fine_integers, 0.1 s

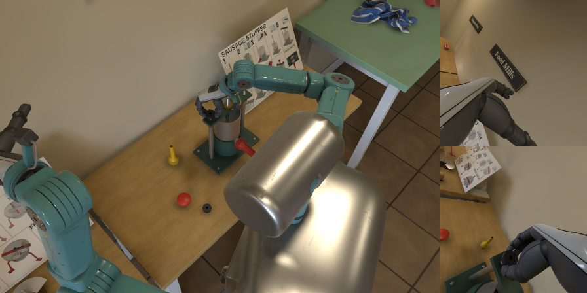R 407 -415 1041, 0 0 -100, 99 14 0, 26, tips 15 25 124, 24 66 126, 6 66 125. L 540 132 1561, 64 -76 -11, -75 -65 14, 96, tips 15 12 123, 21 -106 124, 4 -106 125. Base. Camera 44 336 2048, 23 -52 -82, -92 -40 0
40742,-41465,104138,-20599,-23651,16,2605,1501,2473,12411,2415,6572,12571,618,6584,12509,54004,13196,156092,18244,-6983,15325,9600,1514,1194,12311,2122,-10563,12425,409,-10616,12530,0,0,0

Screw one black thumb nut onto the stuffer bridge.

40745,-41477,104101,-20588,-23642,49,1055,1800,3953,12110,2287,5559,12259,617,6178,12394,54078,13156,156068,18250,-6982,15318,9600,1512,1192,12312,2122,-10561,12426,409,-10614,12531,3,4,-1
